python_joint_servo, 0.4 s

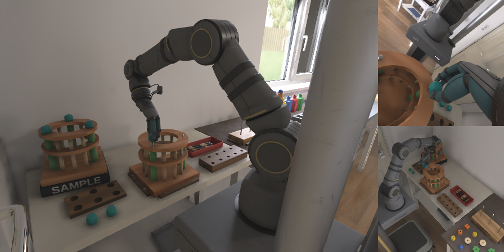R joints -18 33 -9 80 17 103 -163, 415 98 186, 1 0 -100, -98 17 0, 21, tips 12 20 105, 20 54 106, 5 54 106. Torso joints 538. Base. Camera -122 392 442, 73 -60 -34, -62 -78 3
arm.servo_j([-0.311, 0.575, -0.164, 1.388, 0.289, 1.799, -2.848])
arm.gripper.move(0.021)
arm.move_thumb(0.012, 0.020, 0.105)
arm.move_index(0.020, 0.054, 0.106)
arm.move_middle(0.005, 0.054, 0.106)
torso.move(0.538)
base.move(0.000, 0.000, 0.000)

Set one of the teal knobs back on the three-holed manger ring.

arm.servo_j([-0.311, 0.584, -0.161, 1.399, 0.289, 1.780, -2.851])
arm.gripper.move(0.006)
arm.move_thumb(0.014, 0.028, 0.103)
arm.move_index(0.019, 0.049, 0.105)
arm.move_middle(0.005, 0.051, 0.105)
